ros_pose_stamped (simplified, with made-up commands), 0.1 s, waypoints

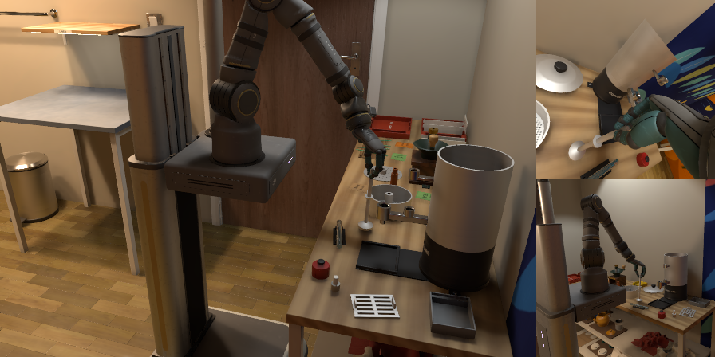R 414 32 177, -1 0 -100, 71 -70 0, 1, tips 13 32 104, 20 44 106, 5 47 106. Base. Camera 500 -1077 661, -28 86 -42, 95 31 -1
pose: {position: {x: 0.4138, y: 0.0320, z: 0.1769}, orientation: {x: -0.922, y: -0.387, z: 0.003, w: 0.000}}
gripper: {position: 0.0014}
thumb: {thumb_x: 0.0131, thumb_y: 0.0317, thumb_z: 0.1044}
index: {index_x: 0.0199, index_y: 0.0443, index_z: 0.1057}
middle: {middle_x: 0.0052, middle_y: 0.0470, middle_z: 0.1057}
base: {forward: 0.0000, left: 0.0000, turn_left: 0.000}

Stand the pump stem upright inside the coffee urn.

pose: {position: {x: 0.4268, y: 0.0238, z: 0.2538}, orientation: {x: -0.921, y: -0.390, z: 0.003, w: -0.001}}
gripper: {position: 0.0009}
thumb: {thumb_x: 0.0138, thumb_y: 0.0389, thumb_z: 0.1023}
index: {index_x: 0.0188, index_y: 0.0404, index_z: 0.1044}
middle: {middle_x: 0.0051, middle_y: 0.0424, middle_z: 0.1041}
base: {forward: 0.0002, left: -0.0002, turn_left: 0.000}
